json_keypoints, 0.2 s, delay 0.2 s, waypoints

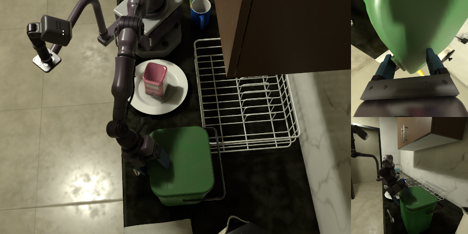R 431 -460 197, 60 12 -79, 59 60 54, 73. Camera 763 -743 1438, -28 32 -90, 76 65 -1
{"arm": {"points": [358.7, -473.9, 292.0, 403.8, -488.0, 172.4, 458.5, -432.1, 222.3]}}

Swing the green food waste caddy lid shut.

{"arm": {"points": [360.5, -471.8, 283.5, 404.1, -487.1, 163.6, 459.4, -431.9, 211.9]}}
